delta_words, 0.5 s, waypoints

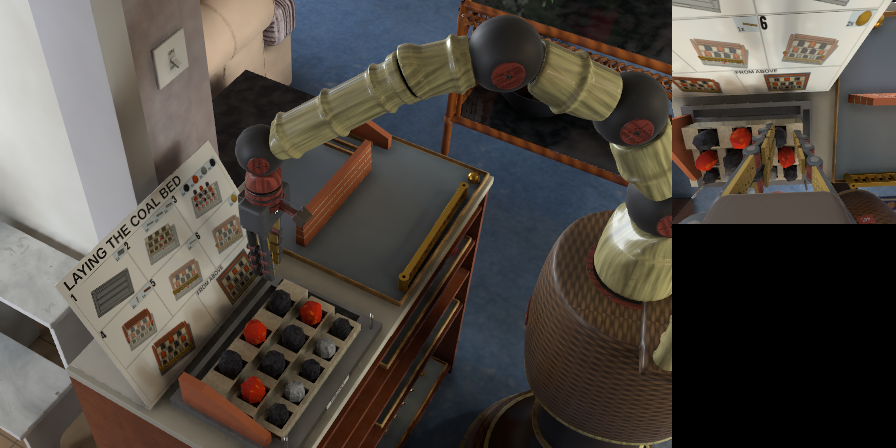R -112 1214 1026, 0 100 -1, 51 1 86, 28. Base. Camera 1369, 1 73 68, 100 -1 0

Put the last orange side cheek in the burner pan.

R right 59 down 2 away 190 tipaway 1 B500500500
